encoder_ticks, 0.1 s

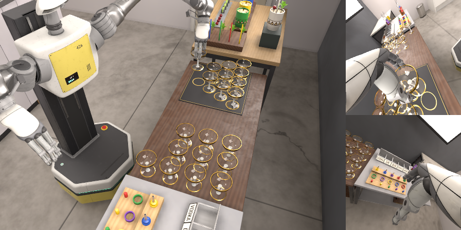R joints 74 108 -47 107 -79 76 -156, 495 -416 402, 0 0 -100, 100 0 0, 104, tips 9 -10 133, 25 112 135, 7 113 135, -11 113 131. L joints 111 110 -113 106 137 -62 -59, 487 508 233, 1 -1 -100, -48 88 -1, 79, tips 11 -3 134, 26 -98 136, 7 -99 136, -12 -46 60. Torso joints 588. Base. Camera 1093 -597 1043, -40 57 -72, 82 57 0
2891,3274,1516,3263,1146,2908,277,104,9,-10,133,25,112,135,7,113,135,-11,113,131,3314,3295,764,3250,3606,1348,1378,79,11,-3,134,26,-98,136,7,-99,136,-12,-46,60,588,0,0,2048

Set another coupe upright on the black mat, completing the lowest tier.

2891,3273,1516,3262,1145,2908,277,104,9,-10,133,25,112,135,7,113,135,-11,113,131,3256,3273,742,3194,3640,1357,1274,64,10,-16,134,25,-91,136,7,-94,135,-11,-46,60,588,0,0,2048
